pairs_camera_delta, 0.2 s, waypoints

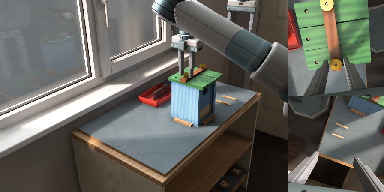R 473 -307 1552, 4 89 45, -88 -18 43, 90. L 188 -99 1389, 4 89 45, 76 27 -59, 38. Base. Camera 816, -4 -89 -45

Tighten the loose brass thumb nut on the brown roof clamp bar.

R: position x=+0 y=+0 z=+0 rotation rx=+0.1 ry=+0.0 rz=+0.0 | L: position x=+0 y=+0 z=+0 rotation rx=+0.0 ry=+0.9 rz=+0.4 | base forward=+0 left=+0 turn_left=+0.0
